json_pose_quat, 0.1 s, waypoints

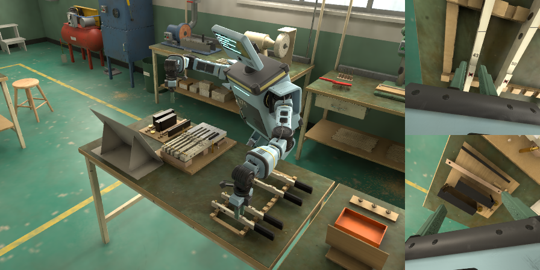R 490 -288 223, 0 0 -100, 35 94 0, 110. L 551 631 49, 0 0 -100, -92 -40 0, 26. Base. Camera 1156 1461 1032, -39 -77 -50, -90 44 1
{"right": {"position": [0.490, -0.288, 0.223], "rotation": [0.001, 0.178, 0.984, 0.002], "gripper": 0.110}, "left": {"position": [0.551, 0.631, 0.049], "rotation": [0.001, 0.837, -0.546, -0.001], "gripper": 0.026}, "base": [0.000, 0.000, 0.000]}

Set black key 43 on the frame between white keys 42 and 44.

{"right": {"position": [0.489, -0.288, 0.223], "rotation": [0.002, 0.178, 0.984, 0.003]}, "left": {"rotation": [0.001, 0.835, -0.551, 0.001], "gripper": 0.000}}
